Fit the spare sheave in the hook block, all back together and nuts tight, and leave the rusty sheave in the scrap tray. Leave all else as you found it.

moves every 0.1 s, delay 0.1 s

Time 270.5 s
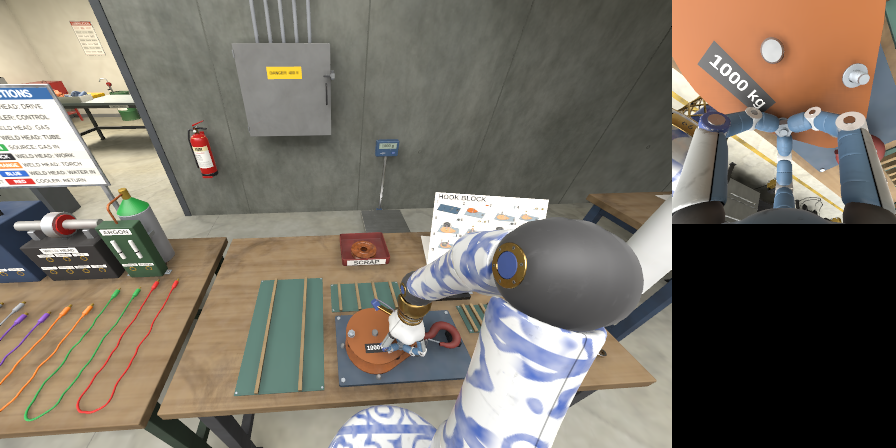C537 R547667338500600500596500528012t500485631i512506632m488508632e551538291

R499500500500556500500
R499499500500535500500m506493495
hold
hold
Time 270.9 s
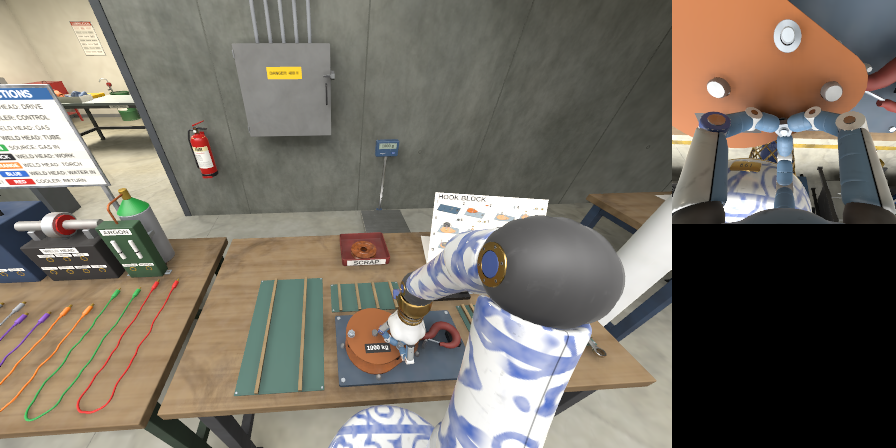C537 R547667338500600500590500455012t500486631i512506632m488508632e547538291

hold
R500500500500500500500
hold
hold
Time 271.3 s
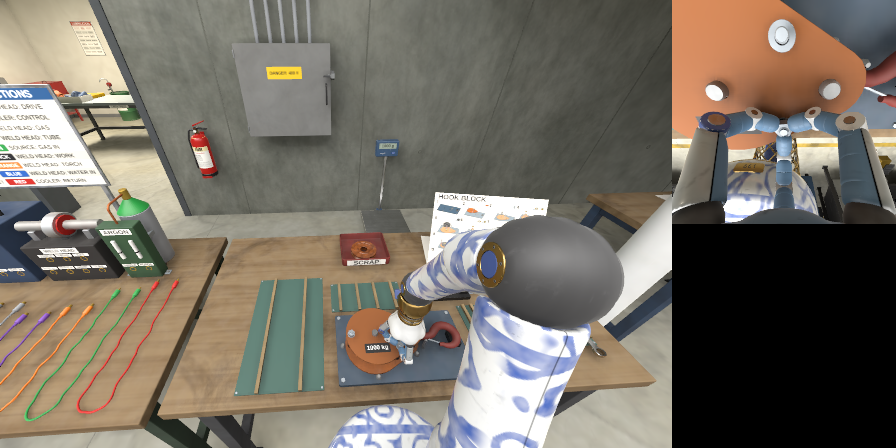C537 R547667338500600500589500453012t500485631i512506632m488507632e547538291

hold
R500500500500500500500
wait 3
R499500500500498500500t500504498i495497497m505496497
R498499500500494500500t500501499i498499499m502499499
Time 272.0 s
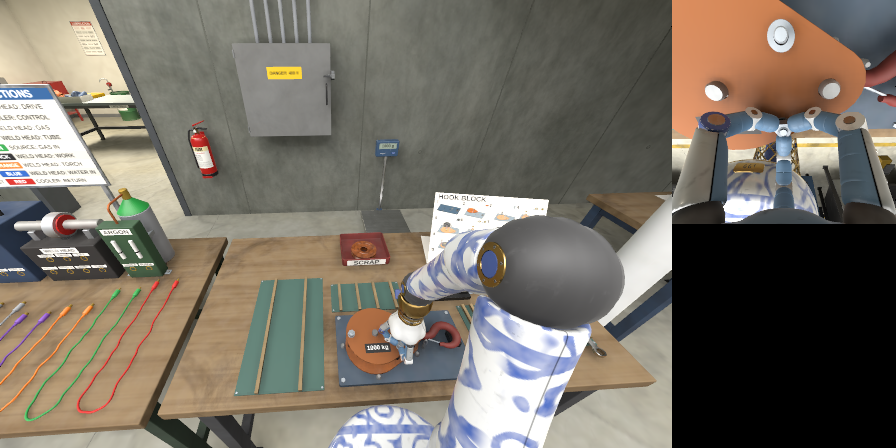C537 R547667338500600500589500454012t500485631i512506632m488507632e547538291

R498499500500486500500t500499500i501500500m499500500
R499500500500477500500t500498500i501500500m499500500
R499500500500462499500t500497500i501500499m498501500
R500500500500448499500t500497500i502500499m498501500
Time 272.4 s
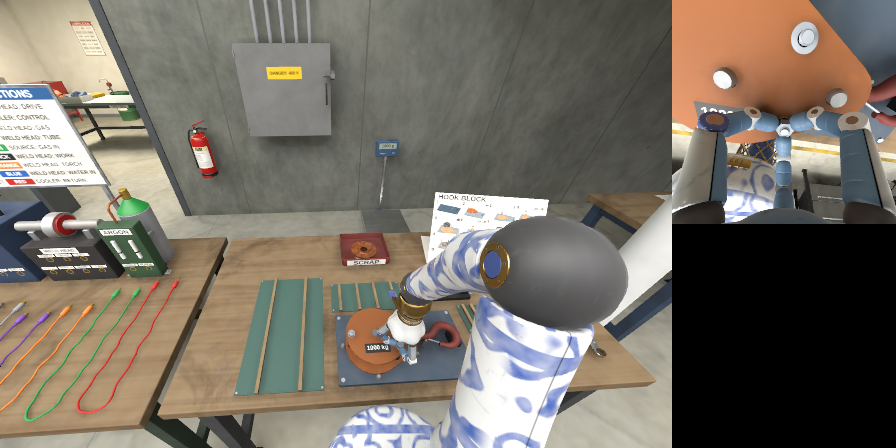C537 R547667338500600500598500479016t500484632i514508632m486507632e548538291

R500500500500442500500t500497500i503500499m497502500
R500500500500439500500i502500499m498502499
R500500500500440500500e514502499
R500500500500440500500i501501500m499501500
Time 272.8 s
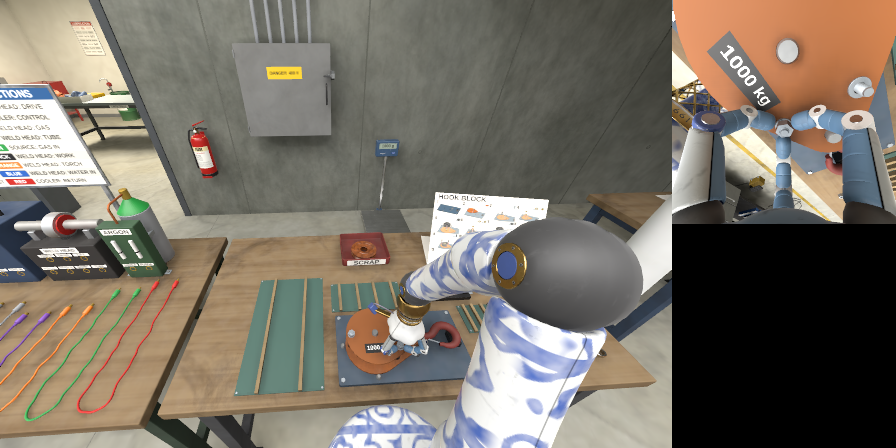C537 R546667338501600500579500561022t500481632i516509631m483509632e550538291

R501500500500440500500t500499501i501501501
R501500500500441500500i501501501
R500500500499440500500m500500501
R500500500499440500500
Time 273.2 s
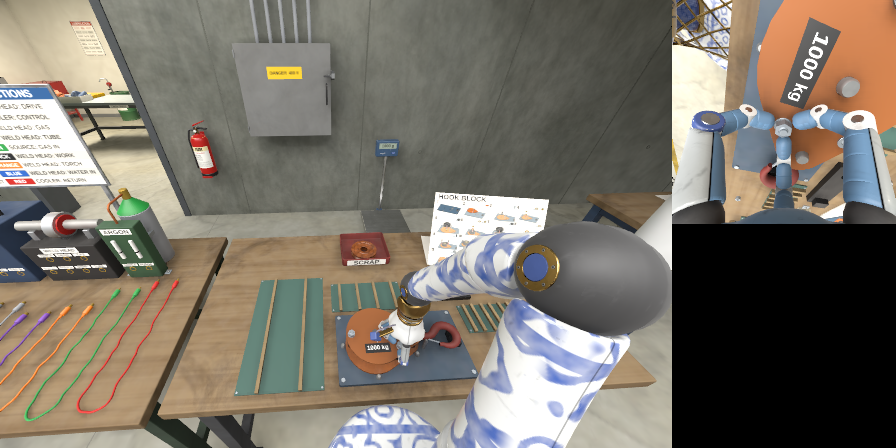C537 R547667338500600500503500600024t500480632i517509632m483510632e556539290

R500500500500439500500e519505499
R500500500500440500500
R501500500500440500500
R501500500500441500500
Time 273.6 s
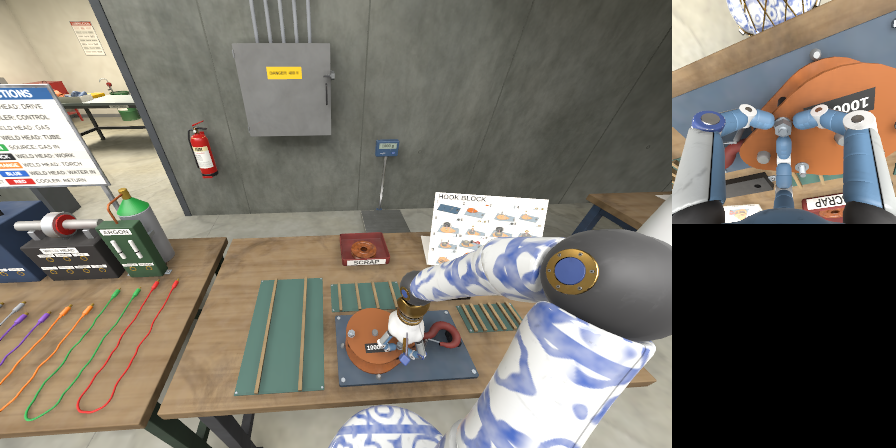C537 R546667338500600500423500564024t500480633i517510632m483510632e564541290

R500499500500441500500e525509499
R500499499500440500500
R500500500500440500500
R500501500500441500500
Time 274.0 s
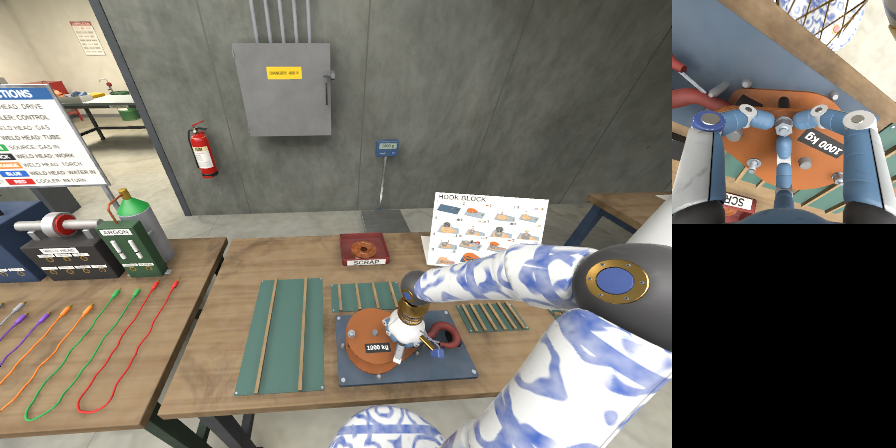C537 R546667338500600500402500480024t500480633i517510632m483510632e574545290

R500500500500440500500
R500500500500440500500e529519501
R500500500500440500500
R500500500500440500500
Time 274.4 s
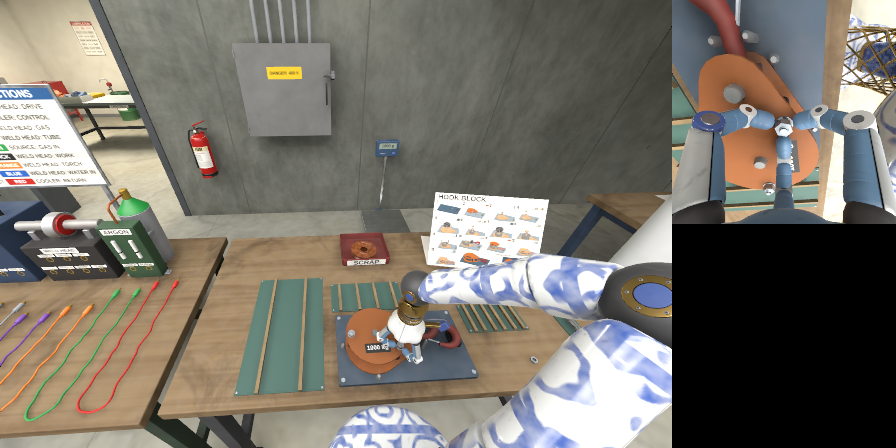C537 R546667338500600499455499411024t500480633i517510632m483510632e586552290

R500500499500441500500
R500500499500443500500
R501500500500465500500
R500500500500488500500
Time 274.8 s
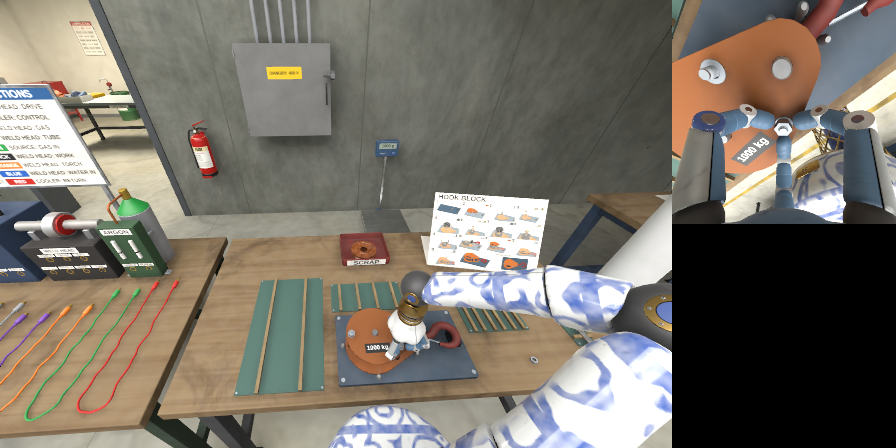C537 R546667338500600499535499406024t500480633i517510632m483510632e596561291

R499500500500498500500
hold
hold
R500499500500502500500t500503500i498499500m502499500
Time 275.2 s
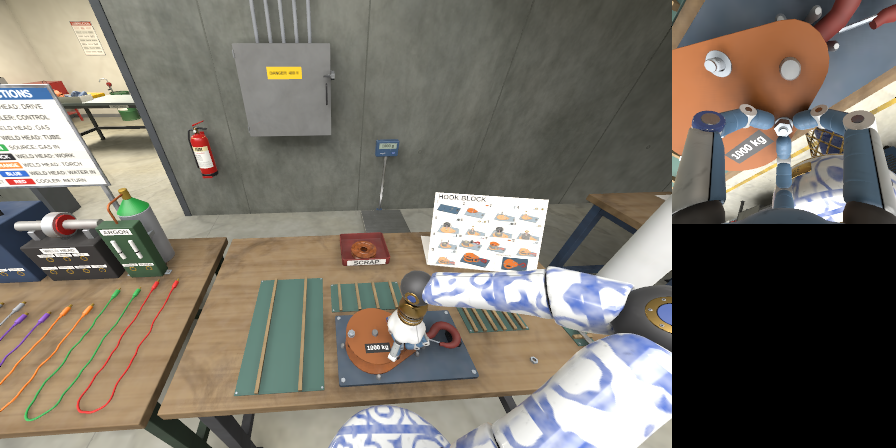C537 R546667338500600499539499408024t500480633i517510632m483510632e597562291

R500499500500506500500t500505500i496498500m504498500
R500500500500515500500t500505500m504498500
R500500500500525500500t500504500i496498500m504498500e493492499
R500500500500540500500t500499500i496498500m504498500
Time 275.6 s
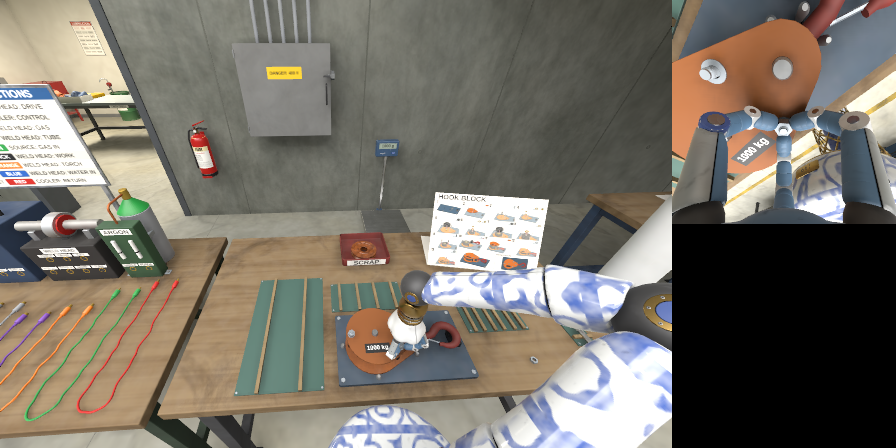C537 R546667338500600499524499403016t500484633i514508632m486508633e596560291

R500500500500552500500i496498500m502499500
R500500500500558500500t500506496i493497495m507495495
R500500500500559500500t500513492i487493489m514491488e475481499
R500500500500559500500t500516489i480490482m520488482
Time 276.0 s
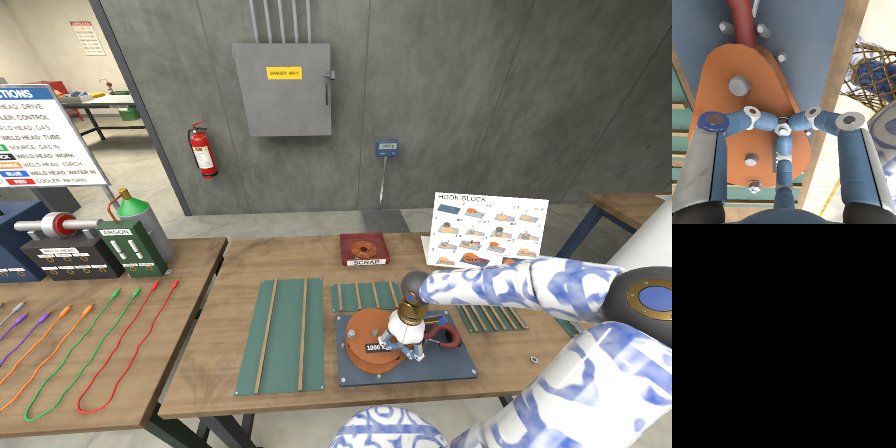C537 R547667338500600499450499414014t500484633i513507633m487508633e588553290

R500500500500558500500
R500500500500559500500
R500500500500559500500e475488500
R500500500500558500500
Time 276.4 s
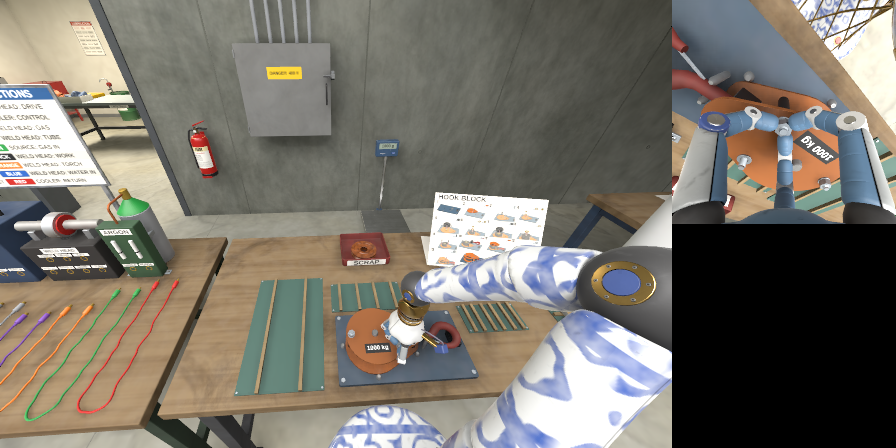C537 R547667338500600500401500484014t500484633i513507633m488509633e576545290

R500500500500558500500
R500500500500558500500
R500500500500559500500
R500500500500559500500e484495501
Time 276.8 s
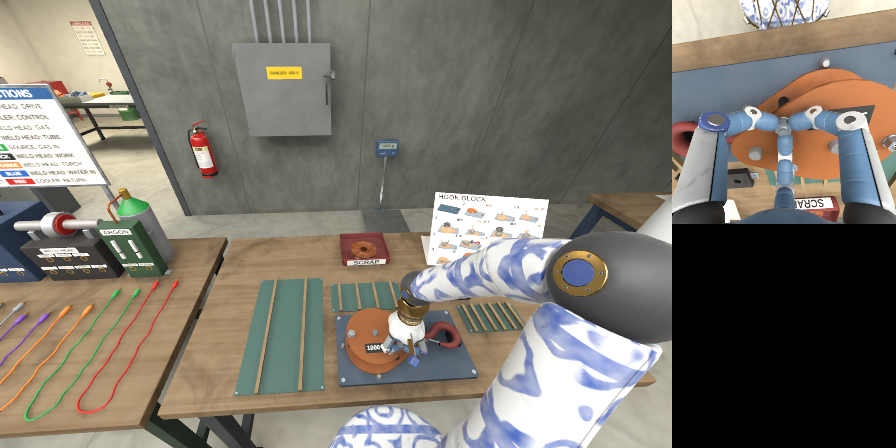C537 R547667338500600500424500565014t500484632i513507633m488509633e565541290

R500500500500557500500
R500500500500550501500
R499500500500543500500
R500500500500538500500
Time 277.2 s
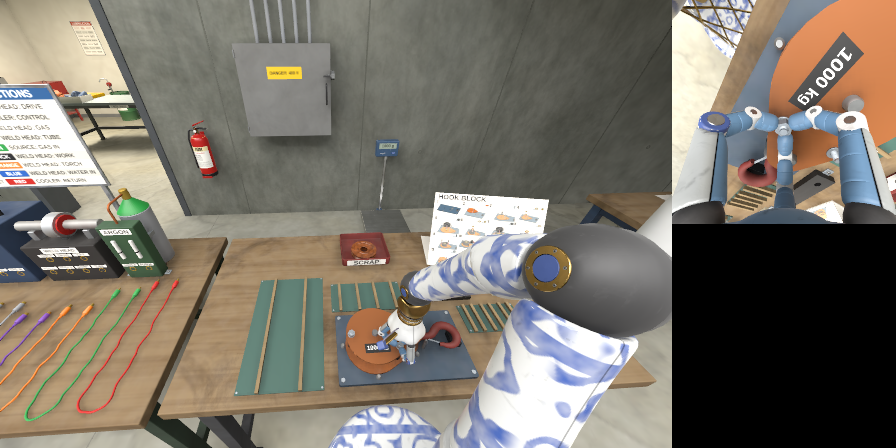C537 R547667338500600500493500600014t500485632i513507633m488509633e559539290

R500500500500537500500
R499500500500538500500
R499500500500538500500
R500500500500538500500
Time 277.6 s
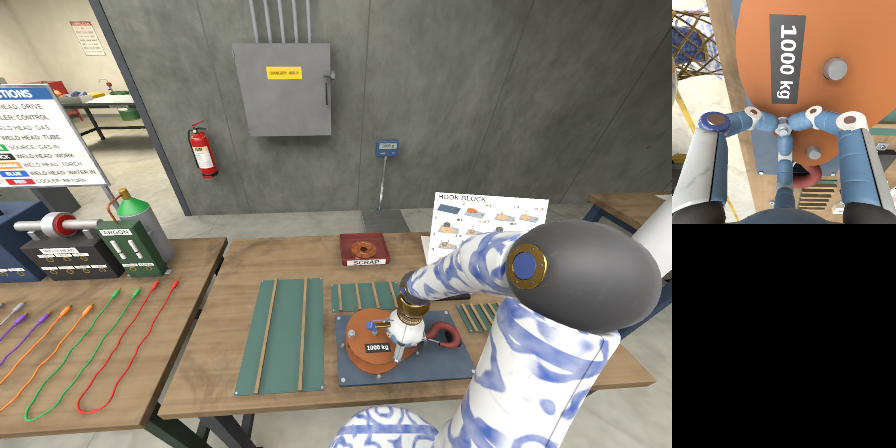C537 R546667338500600499548500588014t500485632i513507633m488509633e554538291

R499500500500538500500
R499500500501537500500
R499500500501537500500
R499500500500538500500
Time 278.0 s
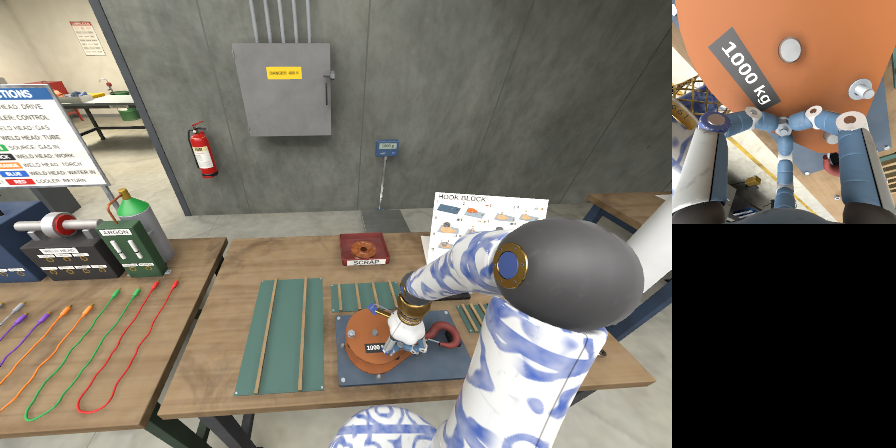C537 R547667338500600500587500548014t500485632i514507633m488509633e551538291

R499500500500538500500e497500500
R499500500500538500500i478491482m519486482
R499500500500536500500
R499500501500527500500i477494482m517482482
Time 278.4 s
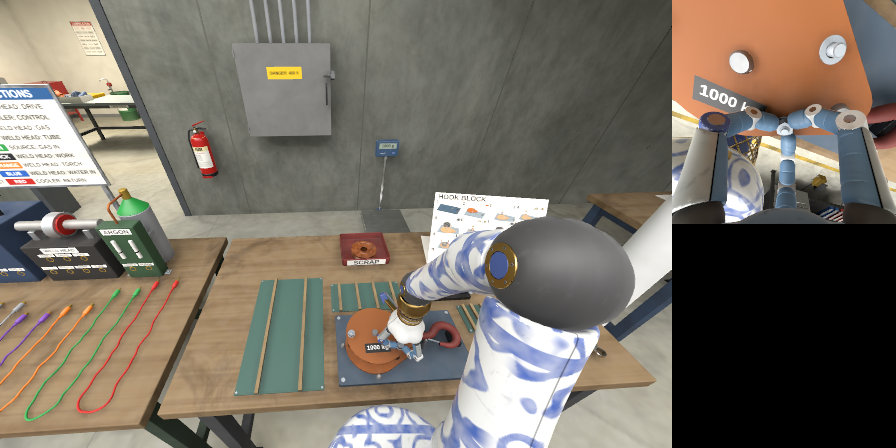C537 R546667338500600500600500494015t500485632i515505633m490512633e549538291

R500500500500518500500
R500500500500514500500
R500500500500513500500i476496482m516480482
R500500500500513500500
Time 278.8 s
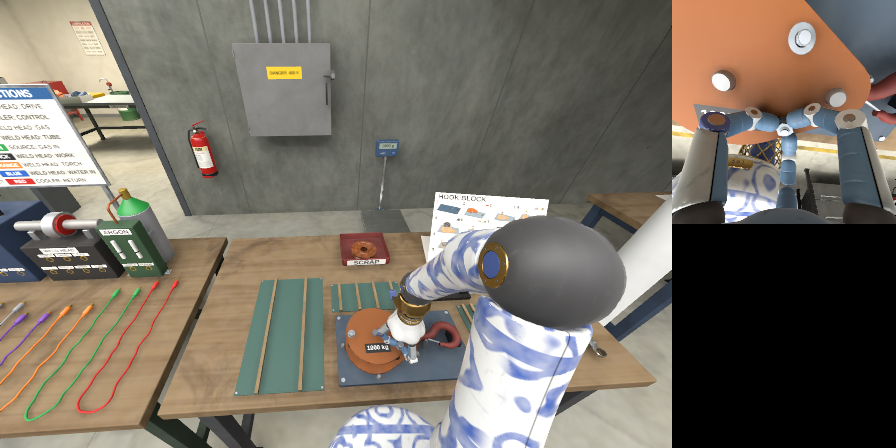C537 R547667338500600499594500467015t500485632i515503633m490513633e547538291

R499500500500512500500i475498482m515479481
R499500499500508500500
Ri474500482m514477482
hold
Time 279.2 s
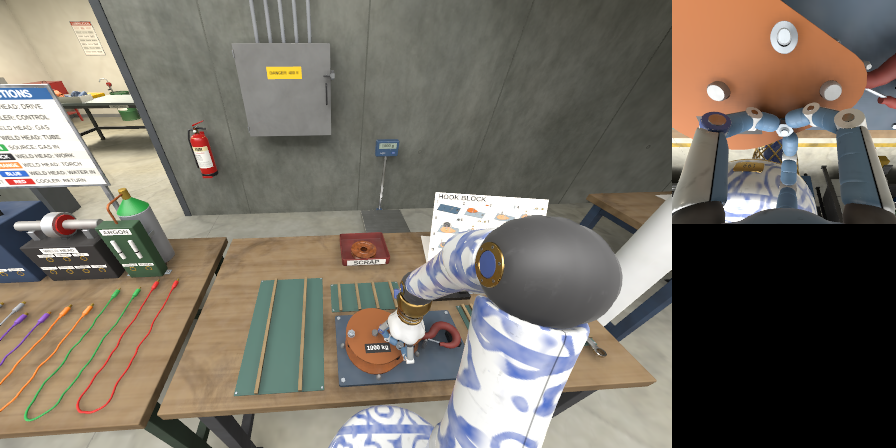C537 R547667338500600499589500454015t500485632i515502632m491514633e547538291

Ri474501481m513476481
R500500500
Ri474502482m513475481
hold
Ri474503482m513474481
hold
Rt501514489i473504482
hold
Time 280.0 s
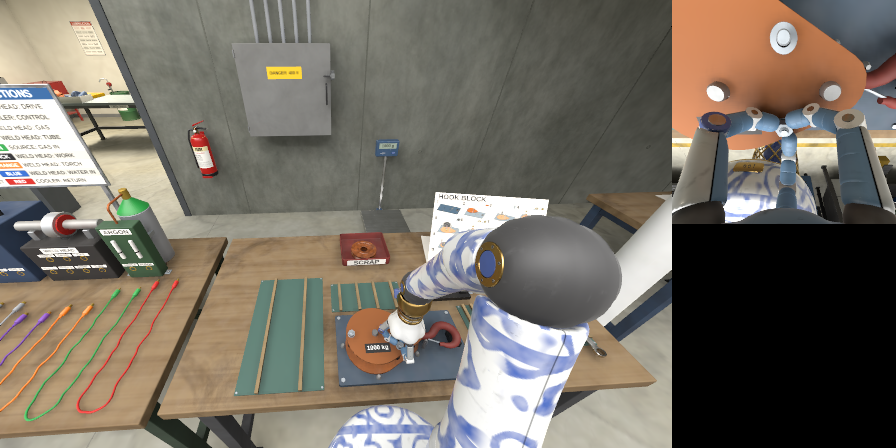C537 R547667339500600499589500455015t500485632i514503632m489513633e547538291

Rt501514489i474504482m514474480
Rt501515489i478497483
R499500500i486490488m519483480
R499500500500500500500t500513491i489490491m518488484
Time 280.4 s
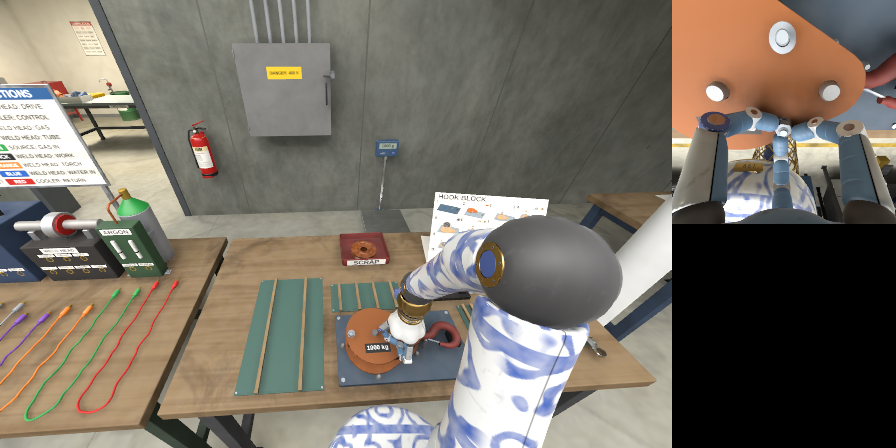C537 R547667339500600499589500455016t500485632i504515630m484504633e547538291

R499500499500499500500t500506496i495496496m508494494
R498500499500496500500t500499500i500501500m500499500
R498500499500489500500i501501500m499501500
R499500499500481500500t500497500i502501500m498501500
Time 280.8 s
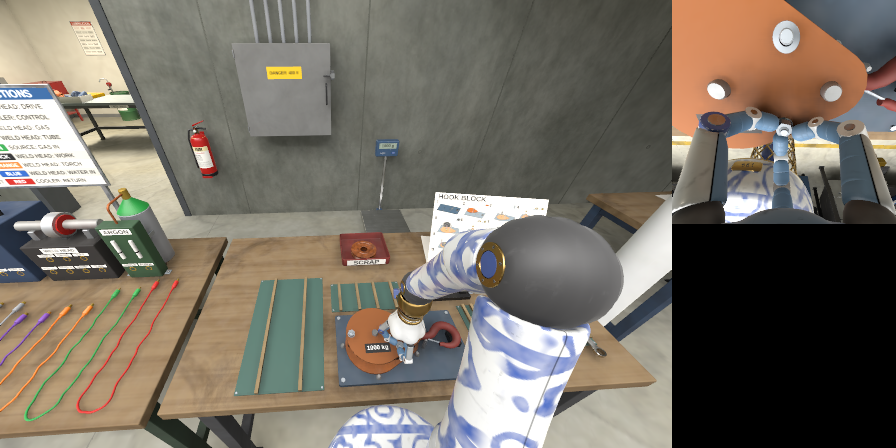C537 R546667338500600499591500459016t500485632i505516630m484504633e547538291

R500500500501466499500t500497500m497502500
R500500500501451500500t500495500i505501500m496503500
R500500500500444500500t500497500i508498501m498504500
R501500500500442500500i509496502m500503500
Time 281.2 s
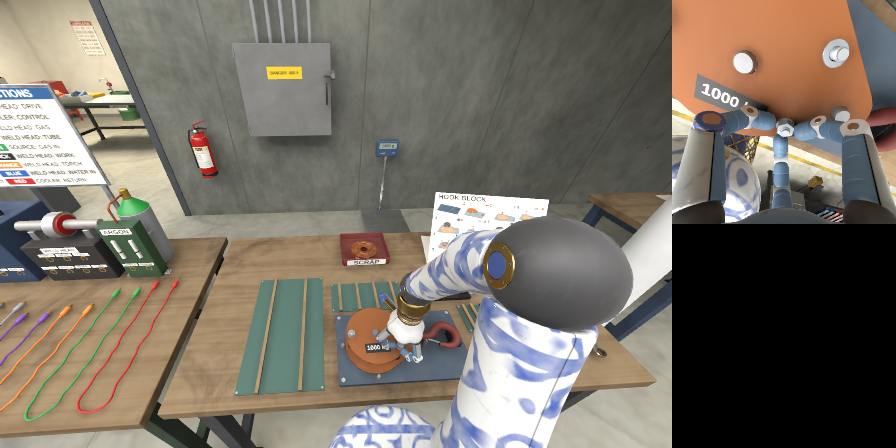C537 R546667338500600500599500515023t500480632i508517630m481507633e548538291

R500500500500442500500i507495502m501503499
R500500500500441500500i504496501e513502499
R501500500500441500500i502497501
R501500500500442500500
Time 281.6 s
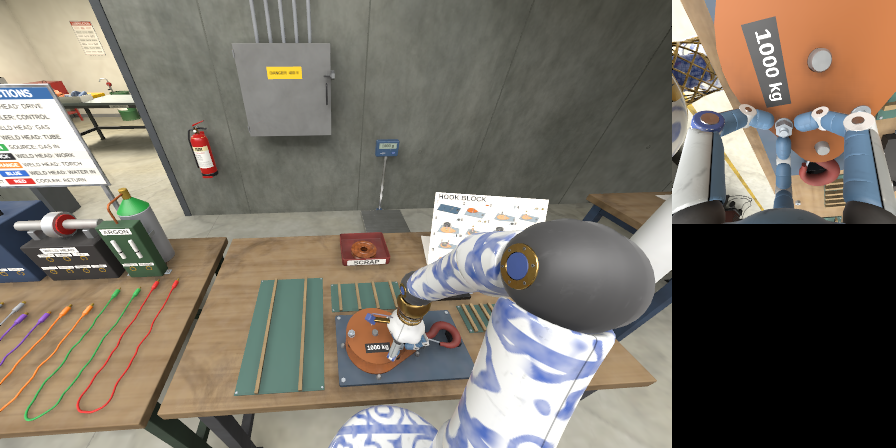C537 R546667338500600500552500585025t500479632i516511632m482510632e553538291

R500500500500442499500i501499500
R500500500500442499500e516503500
R500500500500442500500
R500500499499443500500
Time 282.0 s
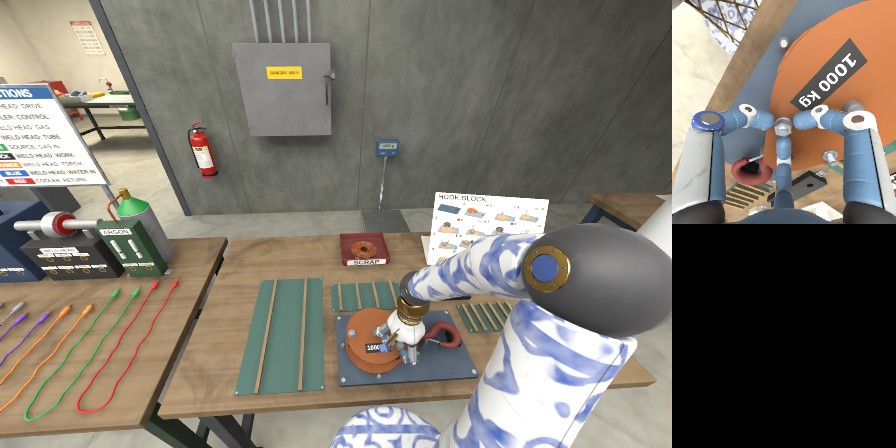C537 R547667338500600500468500595025t500479632i517510632m482510632e558539290

R500500499500442500500
R500500500500442500500
R501499500500441500500e523508500
R500499500500444500500
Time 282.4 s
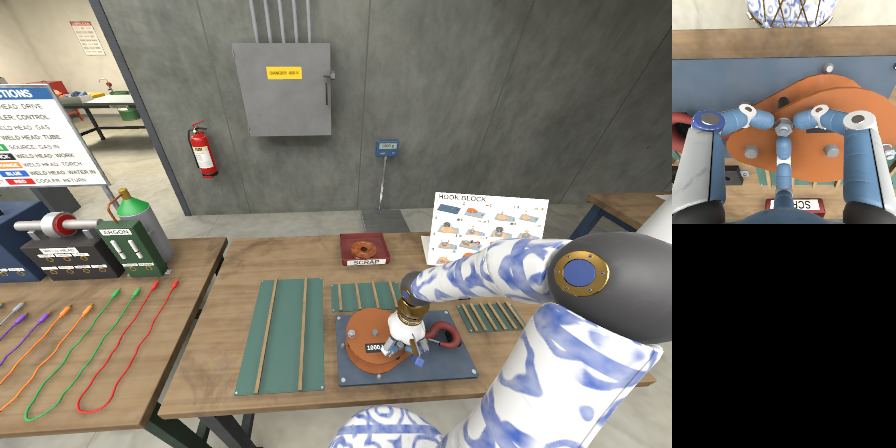C537 R546667338500600500407500537025t500479632i517510632m482510632e566541290

R500500500500461500500
R500500500500484500500
R500500500
hold
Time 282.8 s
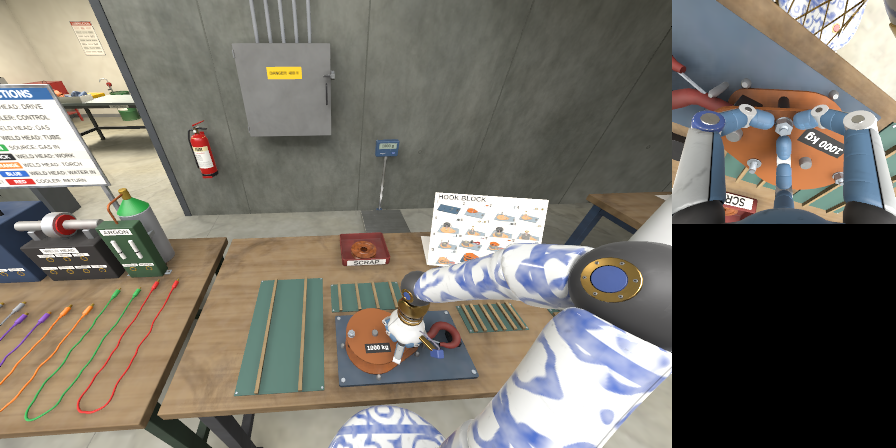C537 R547667338500600500400500492025t500479632i517510632m482510632e573544290

Rt500502500i499499500m501500500
R500500500500502500500t500505500i496498500m504498500
R500500500500504500500
R500500500500512500500t500504500i496498500m504498500
R500500500500522500500t500499500i496498500m504498500
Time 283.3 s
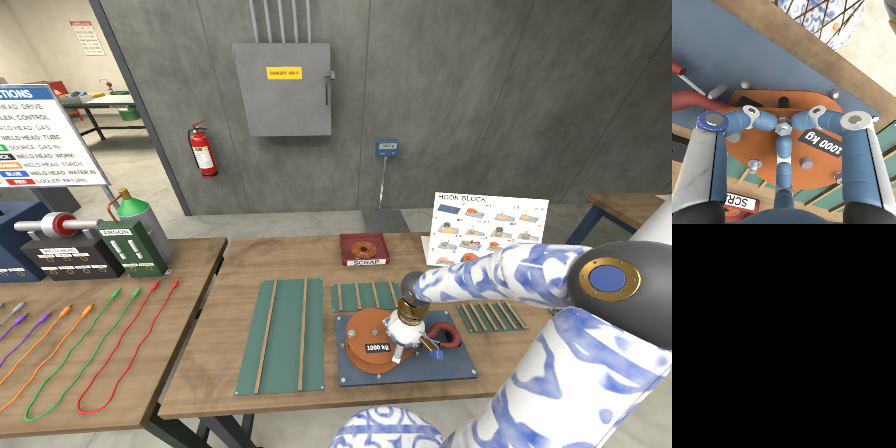C537 R546667338500600500400500495018t500483632i515509632m484509632e572544290

R500499500500530500500i501500500m504498500
R500500500500533500500t500504497i494497496m506496496
R500500500500534500500t500512493i486493489m512492489
R500500500500535500500t500516489i480489483m518488482
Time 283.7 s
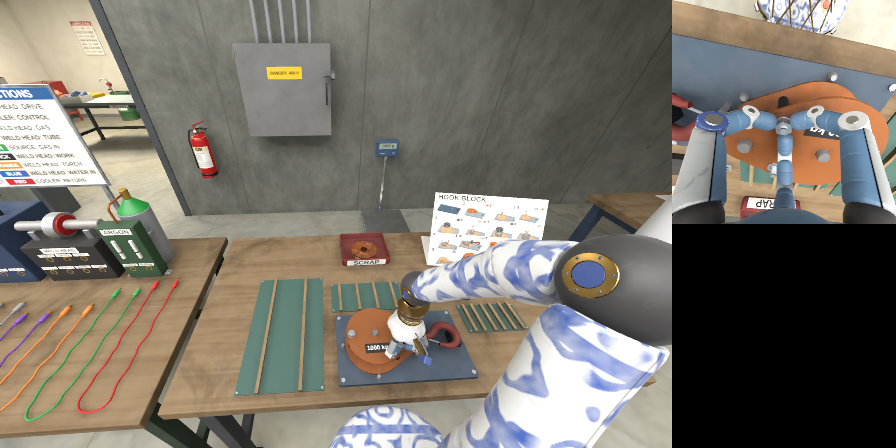C537 R547667338500600500406500534016t500483632i514508632m487509633e567542290

R500499500500535500500t500514491i481490485m517488484
R500499500500535500500t500512493i482493487m515487486e492498499
R500499499500535500500t500512492i480494486m515485485
R500499499500535500500t500513490i478494483m515483483
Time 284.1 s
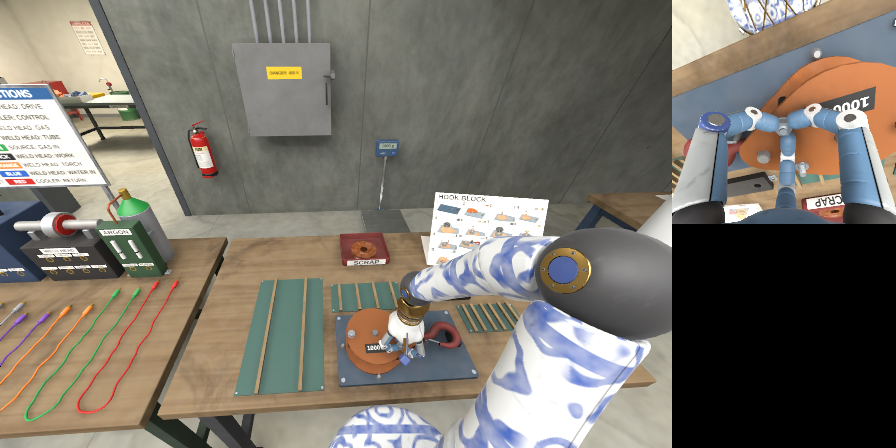C537 R546667338500600500435500576014t500485632i515504632m490512632e562540290

R500500500500535500500i480495484m514482483
R500499500500535500500i479495485m513481483
R500499500500528500500i479496485m512479484
R500499500500518500500
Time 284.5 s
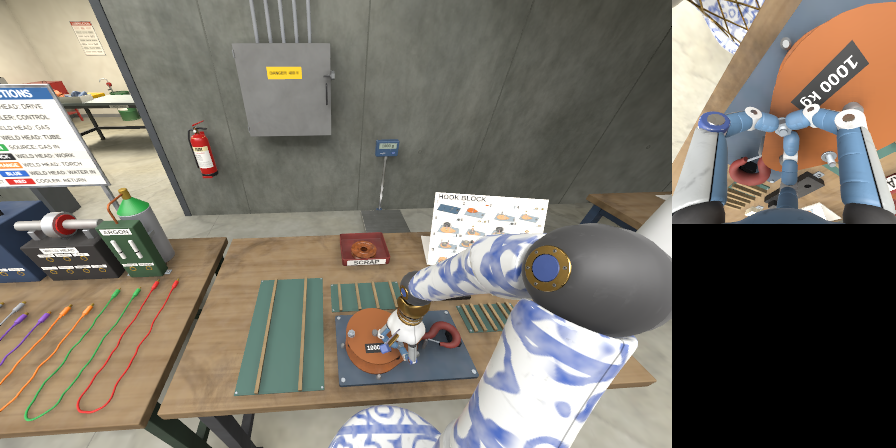C537 R546667338500600500482500598014t500485632i514503631m493514631e558539290

R501499500500513500500t500514490i478499485m509478485
R501499500500512500500
R501499500500512500500i479501485m509476485
R501499500500512500500
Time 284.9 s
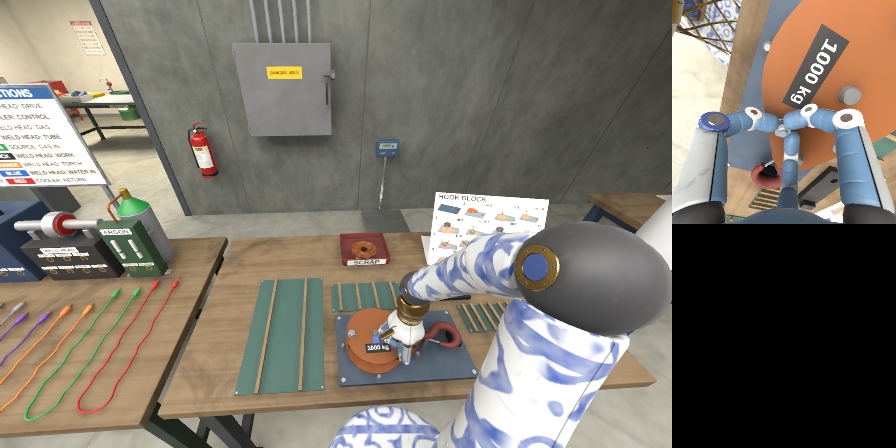C537 R546667338500600500505500600013t500485632i513501631m493514631e556539290

R502499500500519500500i479503486m507475485
R502499500500528500500
R502499499500526500500t500514489i479505486m507473484
R503499498500518500500i480507487m506473484
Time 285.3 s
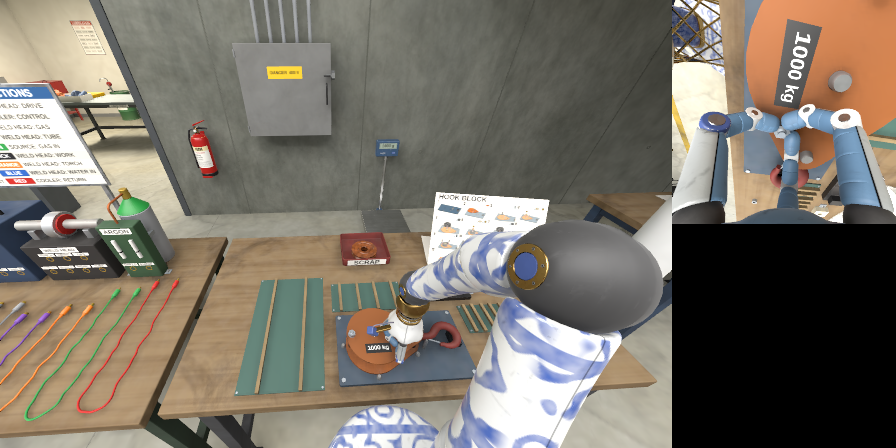C537 R546667339500600500533500594011t500486631i511499630m494514631e554538291

R503499498500513500500
R503499498500512501500i480509488m505472484
R504499498500512501500
R504499498499513500500t501516489i478509487m508470483
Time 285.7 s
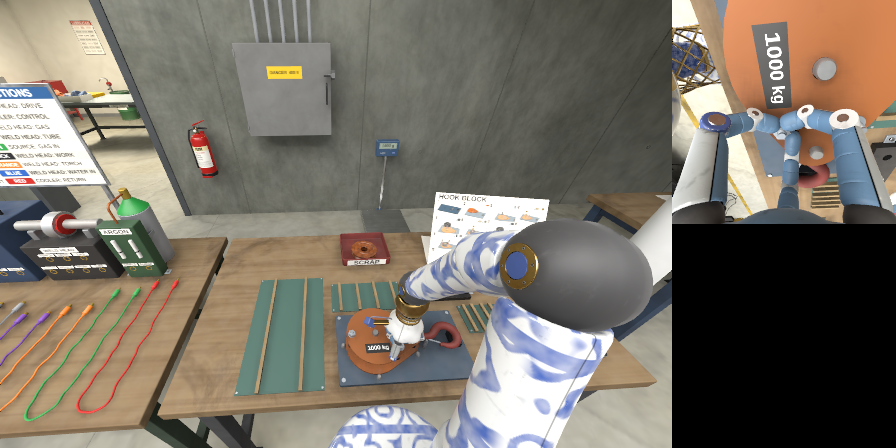C537 R546667339500600500554500584010t500487631i511498630m494515630e553538291

R503499498499520500500
R504499498500528500500
R504499498500526500500
R504499498500518500500
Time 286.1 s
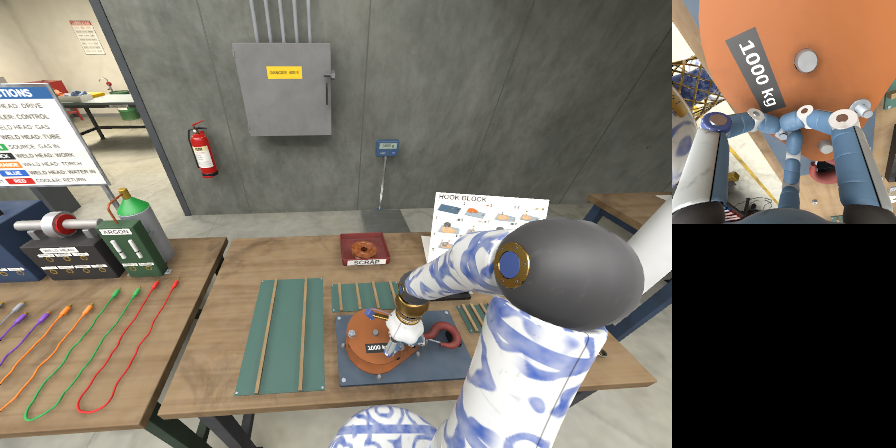C537 R546667339500600500576500565009t500488631i510498630m498515630e551538291

R505499496500513500500t500515491i482496486m505484492
R506500496500512500500i482496487
R505500496500512500500t500497503i500506504m490493506
R505501496500511501500i495504503m492492506
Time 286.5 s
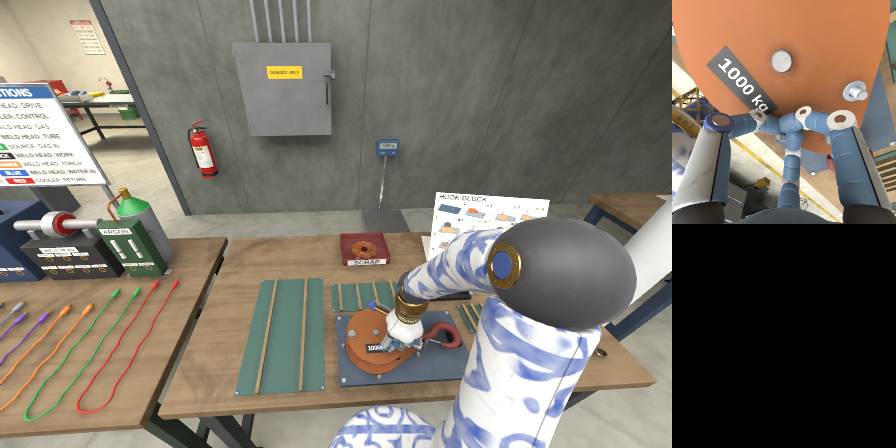C537 R546666339501600500589499545003t500490630i508498629m505510627e550538291

R505501495499507501500t500503499i493504498m495491501
R504501495499503500500t500511493i485501491m502487494
Rt500517488i479497483m508484486
hold
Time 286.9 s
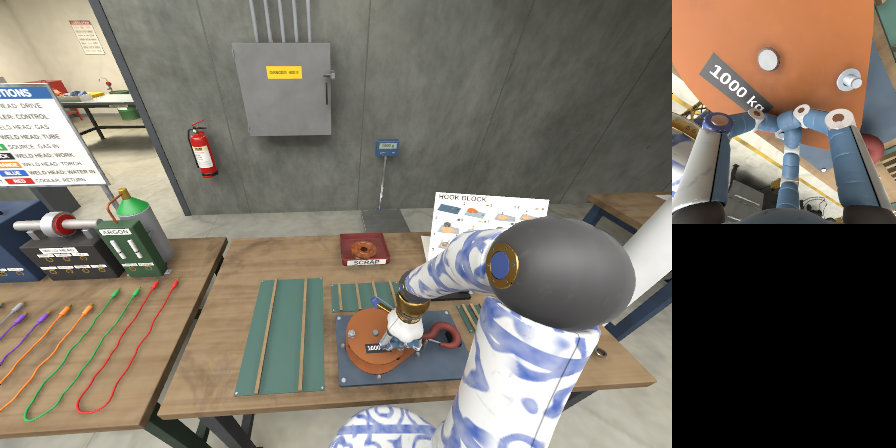C537 R546666339500600500594500535005t500488632i509495630m506507628e549538290

R501499499500500500500t500516489
Ri478497484
Rt500516489m508484486
Rm509484486
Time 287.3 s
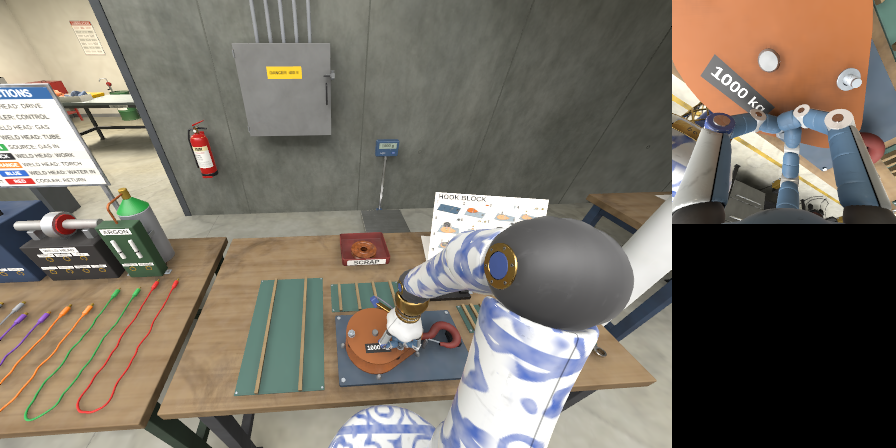C537 R546666340501600500594499534004t500490632i509495630m506507628e549538291

R501500500500500500500i478497483
Rt500516489
R501500500i477497483m509484485
Rt500515489i478497483
hold
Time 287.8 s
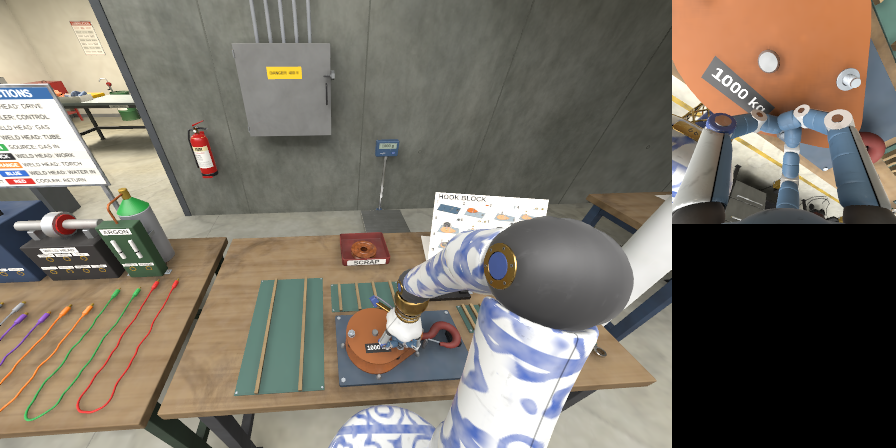C537 R545666340501600500594499533003t500491632i509496631m506507629e549538291

R500500500500500500500i478498482
Rt500514488i479498482m508484484
Ri479499482
Rt500512489
R502501499500499500500t500511490i482498484m507487485
R504502497499496500500t500503495i490503491m499492492
R505503495499491500500t500491500i504511499m484501500
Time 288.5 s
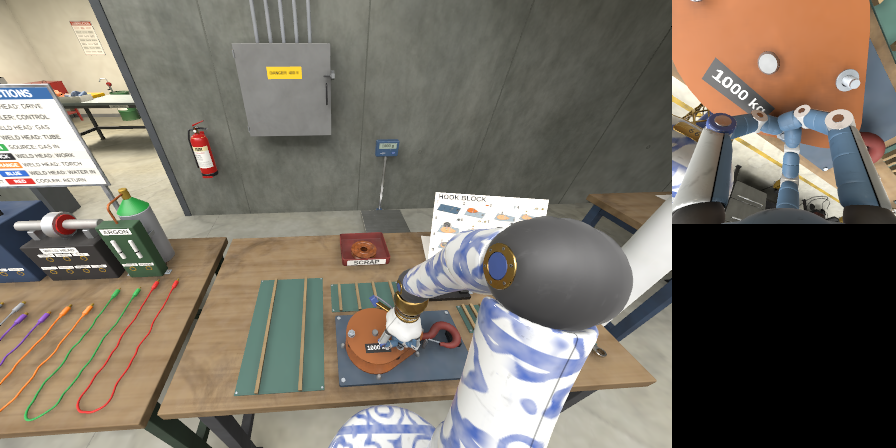C537 R545666340501600501594499533003t500491631i509496630m506507628e549538291

R505502495499484500500t500485503i513517503m475506504
R504501495500474500500t500486504i514516505m473506506
R504500494500459500500t500492502m471506508
R501501497500446501500t500499500i503506502m477505508
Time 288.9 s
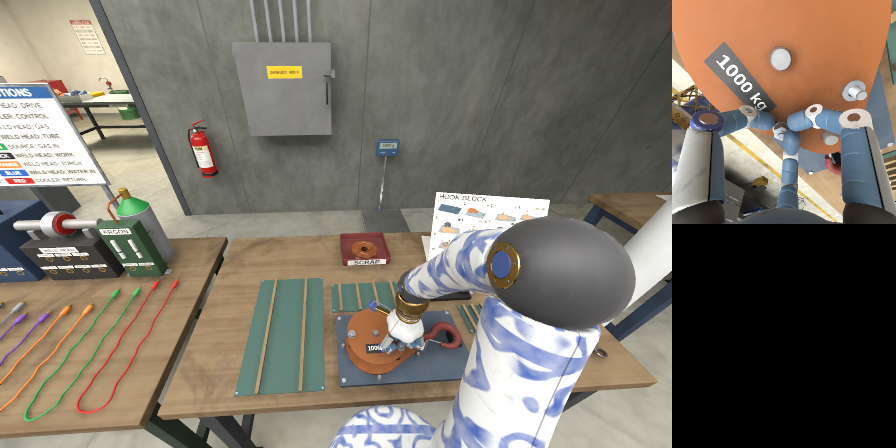C537 R546666339501600500584499554020t500478632i518508631m494511626e550538290

R499502500499440500500t500501500i499502501m488501505
R500501500500440500500t500502500m501498501
R500500500500441500500i498499500m507497499e515503499
R500500500500441500500i498498500m508497499
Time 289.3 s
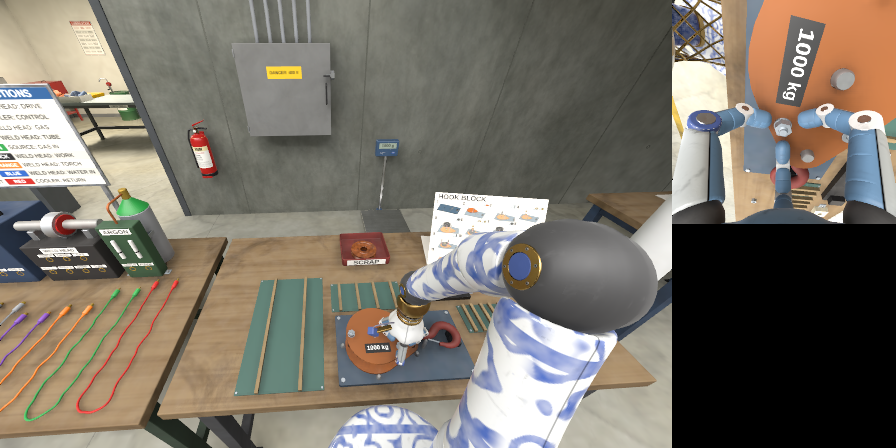C537 R546667338500600500516500599035t500477632i521513633m474513633e554538290

R501500500500441500500t500501500
R501500500500441500500t500501500m502499500
R500500500500441500500t500501500e519505501
R500500500500441499500t500501500
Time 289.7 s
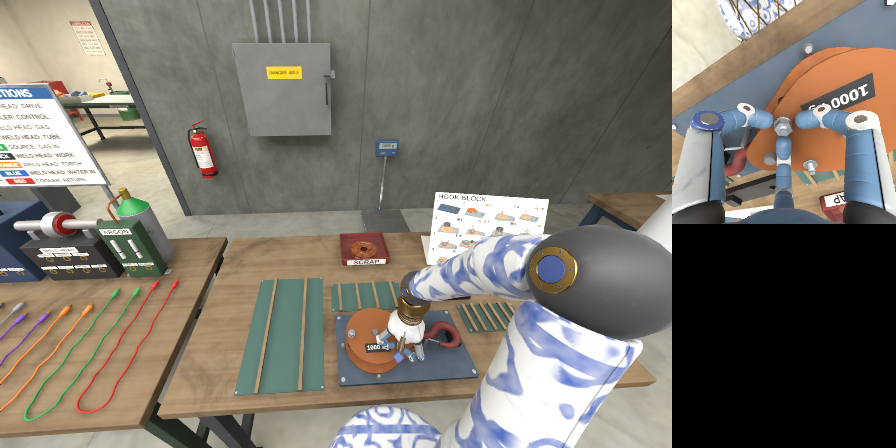C537 R547667338500600500434500575027t500478632i519512633m482510632e560540290

R500500500500441499500t500501500i499499500m501500500
R500499500500448500500
R500499500500471500500
hold
